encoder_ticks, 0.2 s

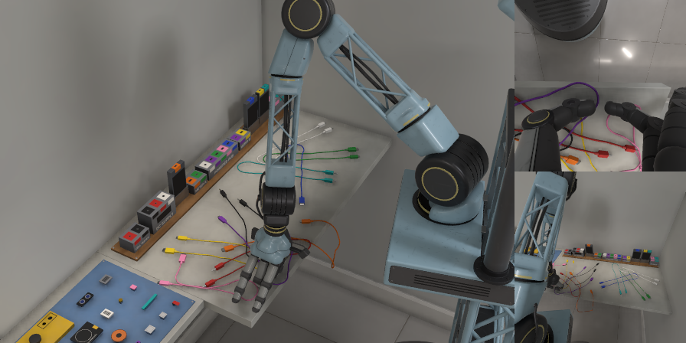R joints 21 49 32 137 -105 19 32, 486 91 836, 6 9 -99, 26 96 10, 13, tips 0 -19 158, 30 122 159, 0 17 160, -30 124 157. Torso joints 592. Base. Camera 116 1435 2290, 22 -76 -61, -96 -27 -2
2283,2602,2416,3612,849,2270,2411,13,0,-19,158,30,122,159,0,17,160,-30,124,157,592,0,0,2048

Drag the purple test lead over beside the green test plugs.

2287,2615,2418,3609,829,2279,2426,14,0,-20,158,30,125,156,0,17,160,-30,124,158,592,0,0,2048
